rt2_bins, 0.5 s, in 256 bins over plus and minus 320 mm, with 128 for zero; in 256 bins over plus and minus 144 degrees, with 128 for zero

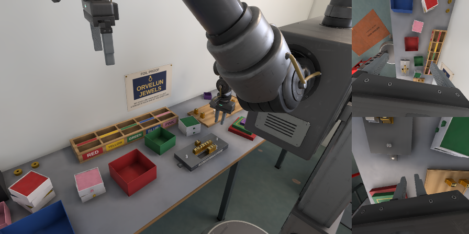R 404 -162 77, 0 0 -100, 98 20 0, 22. L 447 402 526, 0 0 -100, 96 -27 0, 110. Base. Camera -70 665 703, 57 -60 -55, -70 -71 4

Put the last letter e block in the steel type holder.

0 150 75 127 128 128 139 204 128 128 128 128 128 128 0 128 128 128
